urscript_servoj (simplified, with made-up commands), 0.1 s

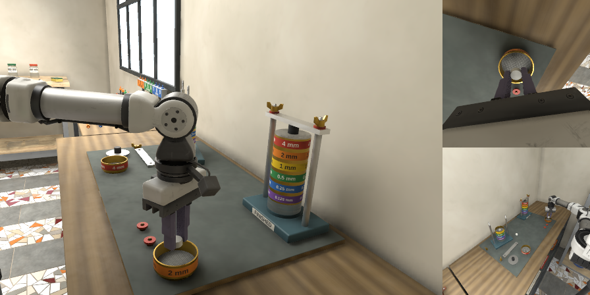R joints 72 94 -96 62 -84 87 -145, 734 -429 936, 0 0 -100, -71 -70 0, 22. Torso joints 674. Base. Camera 698 -916 1264, 21 93 -30, 98 -20 5
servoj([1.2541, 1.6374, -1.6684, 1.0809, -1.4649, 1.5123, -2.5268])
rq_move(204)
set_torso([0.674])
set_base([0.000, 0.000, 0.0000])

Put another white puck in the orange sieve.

servoj([1.2540, 1.6335, -1.6705, 1.0806, -1.4670, 1.5088, -2.5269])
rq_move(254)
